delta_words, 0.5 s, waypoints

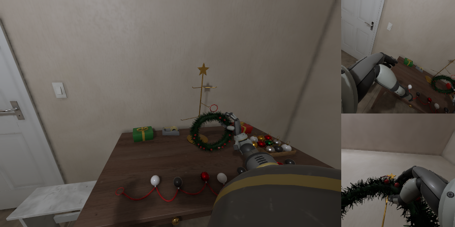R 300 238 609, -68 -21 70, 30 -95 0, 37, tips 14 14 104, 17 63 105, 3 64 105, -11 58 102, -23 59 91. L -256 79 32, 65 41 65, 72 -4 -69, 81, tips 13 10 103, 18 -89 104, 3 -89 105, -11 -90 102, -24 -88 86. Head -54 19. Camera 503, 0 32 95, 100 0 0

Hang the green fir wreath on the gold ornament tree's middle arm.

R left 4 down 2 away 30 tipaway 1 ccw 1 close 15t502540483i500478493m501487496r501495499l500500500 L right 0 E500501
